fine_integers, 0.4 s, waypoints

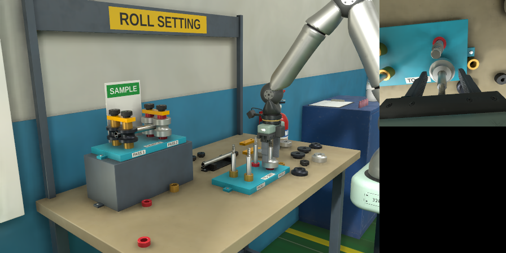R 95 -378 917, 0 0 -100, -100 0 0, 66. Base. Camera 1135 193 1272, -72 -66 -20, -67 74 -3
9544,-37831,91706,-22233,22191,33,6577,0,0,0

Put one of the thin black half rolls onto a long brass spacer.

4893,-32105,93100,-22233,22190,30,6877,-13,-6,0
